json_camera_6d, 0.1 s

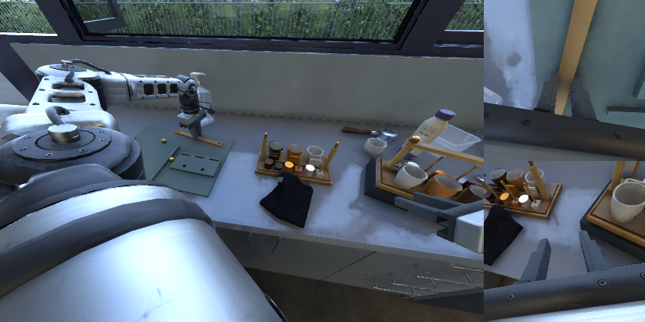R 377 88 358, -19 -16 97, 97 -16 16, 41. L -191 -106 694, 0 70 71, -42 65 -64, 19. Base. Head 48 45. Camera 438, 0 -71 -71
{"right": {"position": [0.377, 0.088, 0.358], "rotation": [-0.134, -0.974, -0.183, 0.973, -0.164, 0.162], "gripper": 0.041}, "left": {"position": [-0.191, -0.106, 0.694], "rotation": [0.908, 0.298, -0.293, -0.418, 0.645, -0.640], "gripper": 0.019}, "base": [0.000, 0.000, 0.000], "head": [0.831, 0.785]}

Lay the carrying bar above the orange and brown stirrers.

{"right": {"position": [0.377, 0.088, 0.358], "rotation": [-0.134, -0.974, -0.183, 0.973, -0.164, 0.162], "gripper": 0.041}, "left": {"position": [-0.183, -0.118, 0.677], "rotation": [0.910, 0.295, -0.290, -0.414, 0.647, -0.640], "gripper": 0.009}, "base": [0.000, 0.000, 0.000], "head": [0.830, 0.785]}
